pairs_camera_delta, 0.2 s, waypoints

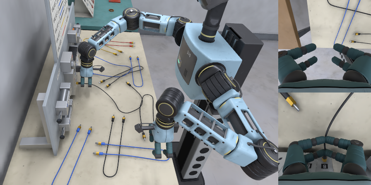R -289 -39 1237, -17 75 63, 16 66 -74, 0, tips 19 -4 109, 19 6 109, -19 5 109, -19 -5 109. L 64 195 788, -11 75 65, -13 -66 74, 36, tips 19 26 111, 19 -26 110, -19 -26 110, -19 26 110. Base. Camera 842, 11 -75 -65

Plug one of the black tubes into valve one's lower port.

R: position x=-1 y=+0 z=+0 rotation rx=-0.1 ry=+0.3 rz=-0.1 grip=+1 thumb thumb_x=+0 thumb_y=+15 thumb_z=-15 index index_x=+0 index_y=-22 index_z=-23 middle middle_x=+0 middle_y=-21 middle_z=-23 ring ring_x=+0 ring_y=+20 ring_z=-23 | L: position x=-3 y=+1 z=+0 rotation rx=+0.0 ry=+0.1 rz=-0.1 grip=+1 thumb thumb_x=+0 thumb_y=+0 thumb_z=-1 index index_x=+0 index_y=-1 index_z=+0 middle middle_x=+0 middle_y=-1 middle_z=+0 ring ring_x=+0 ring_y=+1 ring_z=+0 | base forward=+0 left=+0 turn_left=+0.0
